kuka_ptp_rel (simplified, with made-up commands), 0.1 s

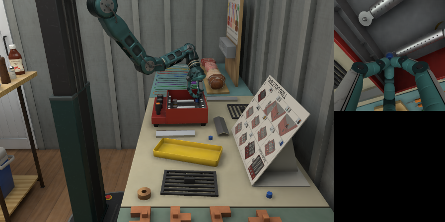R joints -39 28 76 -42 -102 -95, 482 223 81, 4 0 -100, -56 83 -2, 3, tips 0 -8 153, 10 6 152, -9 5 153. Torso joints 792. Base. Camera 476 -1280 627, -10 92 -39, 100 9 -3

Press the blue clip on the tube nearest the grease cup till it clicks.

PTP_REL {A1 -0.01, A2 -0.02, A3 -0.20, A4 0.03, A5 0.15, A6 0.15}
GRIP(0.1)
SET_index({index_x -1.0, index_y -0.6, index_z 0.0})
SET_middle({middle_x 1.2, middle_y -0.7, middle_z -0.4})
